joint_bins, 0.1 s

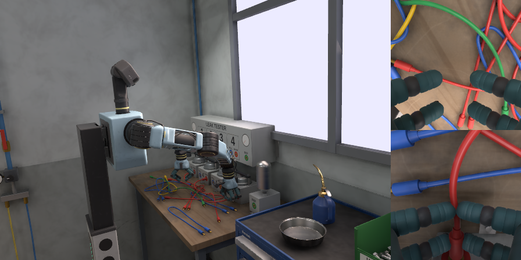R joints 77 14 -114 60 90 -59 -43, 538 -102 22, 4 -1 -100, -3 100 -1, 0, tips 18 -8 106, 19 8 107, -19 12 107, -19 -11 106. L joints 63 47 -89 116 65 -81 -138, 380 147 94, 0 0 -100, 88 -47 0, 23, tips 19 20 109, 19 -20 109, -19 -20 109, -19 20 109. Torso joints 829. Base. Camera -238 -1372 674, 42 89 -17, 90 -44 -7

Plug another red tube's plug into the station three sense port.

127 125 129 121 129 127 124 1 128 128 128 128 128 128 128 128 128 128 128 128 128 128 128 127 128 128 127 54 128 128 128 128 128 128 128 128 128 128 128 128 128 128 128 128
